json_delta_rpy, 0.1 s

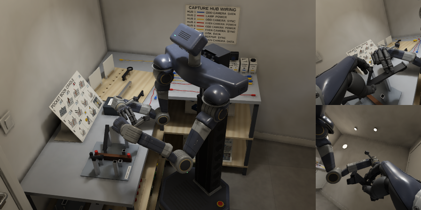R 368 -94 239, 9 89 -45, 21 42 88, 6, tips 16 34 125, 25 55 126, 6 56 125, -10 43 56, -22 42 51. L 440 -58 264, -29 -42 -86, -15 91 -40, 38, tips 15 -20 125, 24 -73 125, 6 -74 125, -10 -40 66, -21 -39 60. Base. Camera 925 1011 1260, -44 -67 -60, -82 57 -5

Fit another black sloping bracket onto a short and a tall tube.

{"right": {"grip": 0.00}}
